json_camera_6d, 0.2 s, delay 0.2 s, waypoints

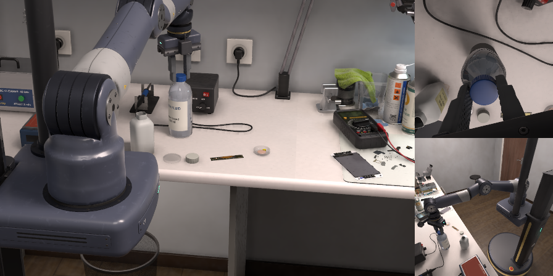R -77 -175 1925, 0 88 47, 88 -23 43, 32. Camera 862, 1 -90 -44
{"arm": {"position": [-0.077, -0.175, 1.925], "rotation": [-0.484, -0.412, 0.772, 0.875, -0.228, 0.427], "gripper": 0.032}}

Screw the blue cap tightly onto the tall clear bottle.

{"arm": {"position": [-0.077, -0.168, 1.926], "rotation": [-0.474, -0.411, 0.779, 0.881, -0.214, 0.423], "gripper": 0.000}}
